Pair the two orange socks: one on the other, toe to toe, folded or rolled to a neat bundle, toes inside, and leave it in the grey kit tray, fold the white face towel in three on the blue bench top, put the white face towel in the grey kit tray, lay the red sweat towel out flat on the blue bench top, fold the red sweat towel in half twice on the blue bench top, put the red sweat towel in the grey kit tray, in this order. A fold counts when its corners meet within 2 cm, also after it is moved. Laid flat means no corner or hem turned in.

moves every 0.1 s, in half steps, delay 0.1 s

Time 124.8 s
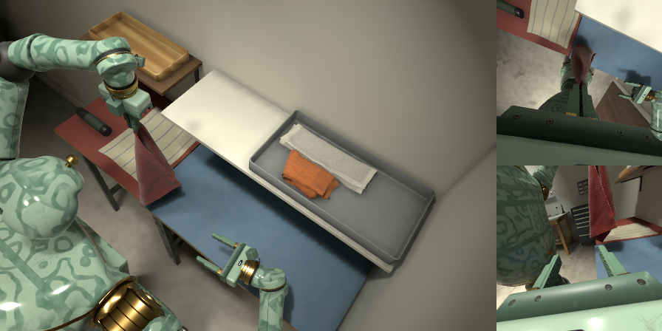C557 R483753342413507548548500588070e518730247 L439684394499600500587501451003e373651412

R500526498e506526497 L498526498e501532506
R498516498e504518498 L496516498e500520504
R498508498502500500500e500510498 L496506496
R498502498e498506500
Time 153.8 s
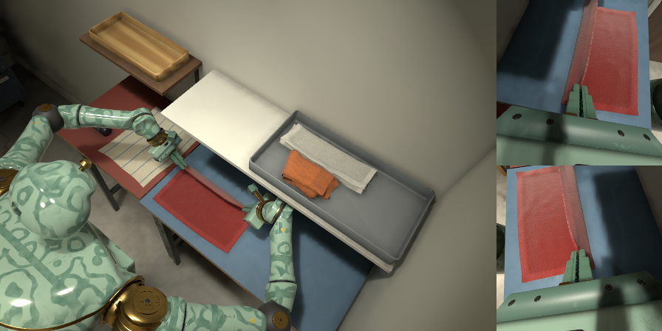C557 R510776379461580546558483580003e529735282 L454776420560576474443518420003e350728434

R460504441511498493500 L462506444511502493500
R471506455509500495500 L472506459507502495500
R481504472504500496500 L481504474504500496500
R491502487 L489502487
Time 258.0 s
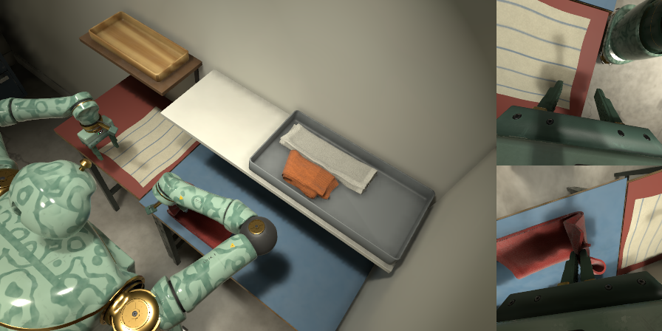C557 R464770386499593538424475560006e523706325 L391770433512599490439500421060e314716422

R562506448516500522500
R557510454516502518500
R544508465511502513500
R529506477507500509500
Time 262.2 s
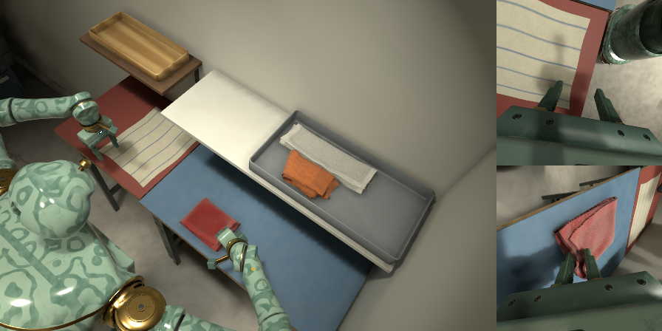C557 R498784362468573560440436547020e529718262 L391770433512599490439500421060e314716422

R526494479485496492500
R515490488476494483516
R502484500464492476500
R491480509457490471506e524474591
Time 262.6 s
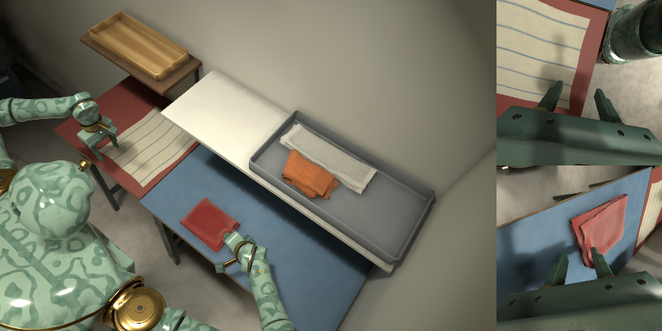C557 R502782358473583549433447553046e531715266 L391770433512599491439500421060e314716422

R480482518463492474500e521470603
R473486523474494481500
R471492523485496490500
R474496519
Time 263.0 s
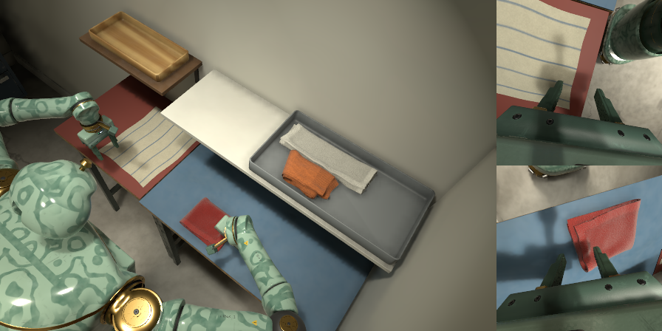C557 R498779362486595526424472558052e534710285 L391770433512599491439500421060e314716422

R485500512
R494500503
hold
hold
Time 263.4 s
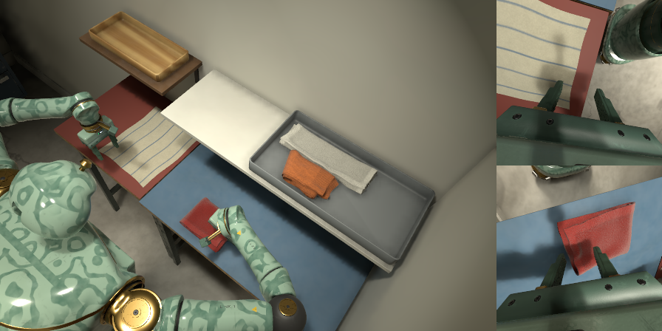C557 R495779364486596525423474559052e534710288 L391770433512599491439500421060e314716422

hold
R498514502498500498503
R496530502498500496506
R496542502499500494500
R496546502497500494500
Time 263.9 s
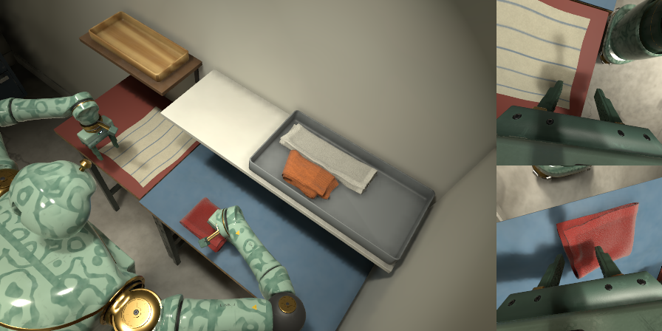C557 R495784365488596524423476559058e533713290 L391770433512599491439500421060e314716422

R496534502
R498520500
hold
R500504498
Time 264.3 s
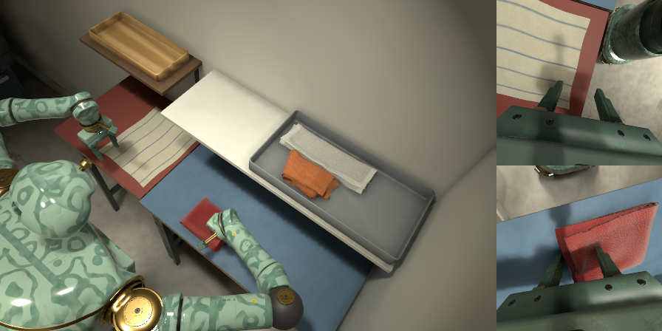C557 R494790365491597523422478559058e533715293 L391770433512599491439500421060e314716422

hold
hold
R496504502500500500481
R491504505
R489502509500500500490
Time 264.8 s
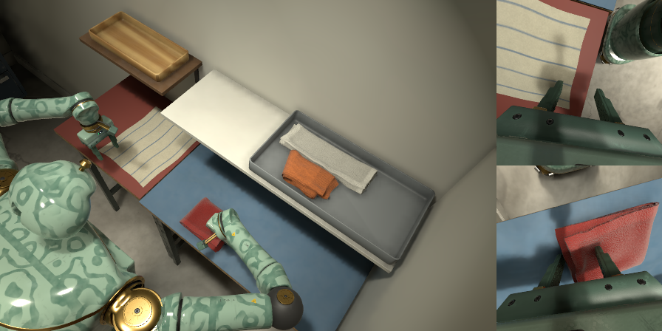C557 R493790365491597523422479559039e533715294 L391770433512599491439500421060e314716422

R487500509500500500490
R485502510500500500490
R485502508500500500490
R489502507500500500490
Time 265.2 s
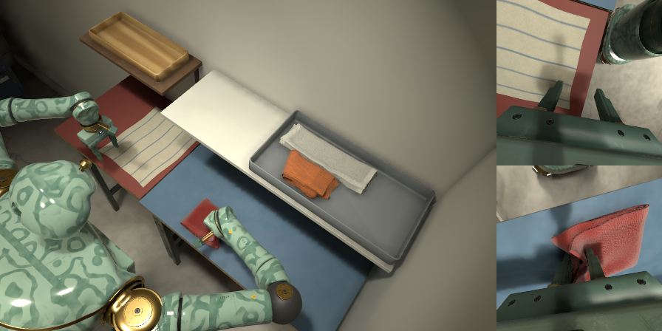C557 R491790368491597523422479559022e533715297 L391770433512599491439500421060e314716422

R494502503500500500490
R498502500500500500490
R498504498500500500491
R500504498500500500492
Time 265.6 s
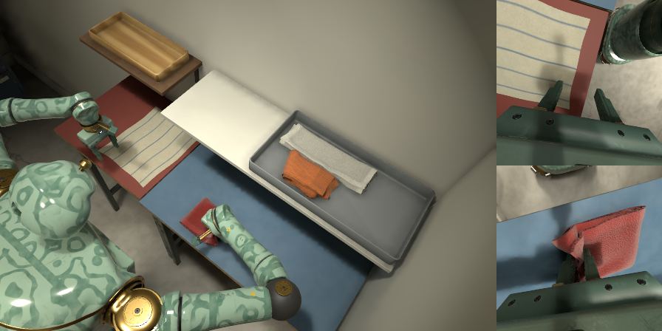C557 R490789368491597523422478559016e533715298 L391770433512599491439500421060e314716422

R500504498498500500492
hold
hold
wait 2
R498492500
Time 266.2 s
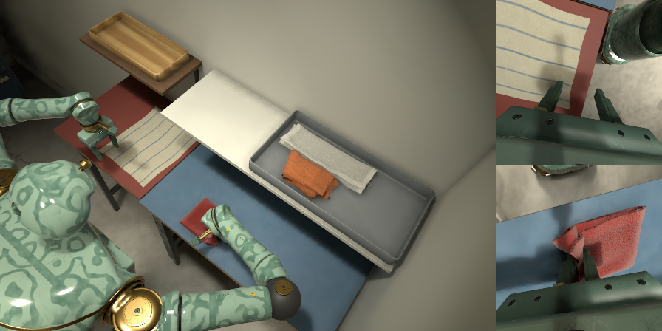C557 R490789368491597523422479559016e532715298 L391770433512599491439500421060e314716422

R496484502
R492474503
R489464507
R487458507
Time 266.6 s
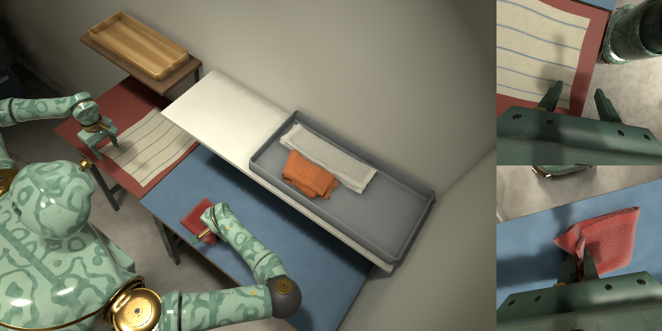C557 R489785369491597523422479559014e532713299 L391770433512599490439500421060e314716422

R487460507
R489470505
R494480503
R498490500
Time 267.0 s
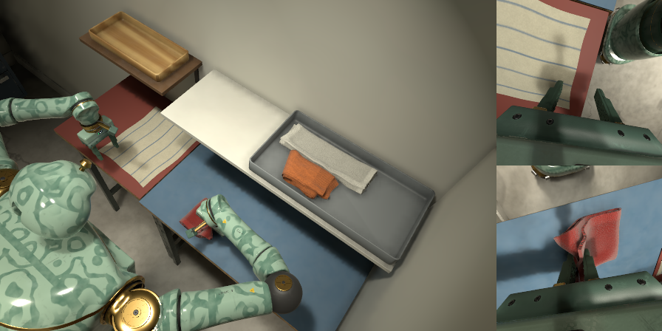C557 R486778370491597523422479559014e532709301 L391770433512599491439500421060e314716422

hold
hold
hold
R494494501502502502500
R490486501502504502500
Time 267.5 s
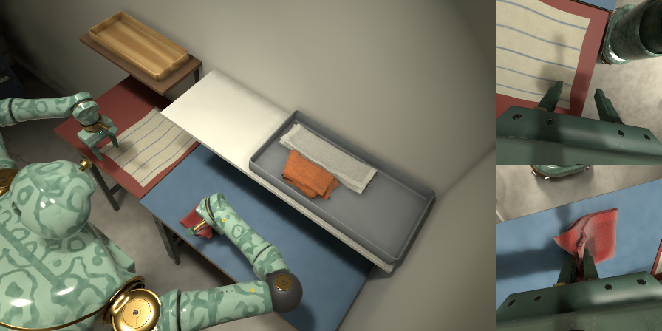C557 R486777370491597523422479559014e532709301 L391770433512599491439500421060e314716422

R484476502502506502500
R477466506502506502500
R471454507502510502500
R467446507502516502500
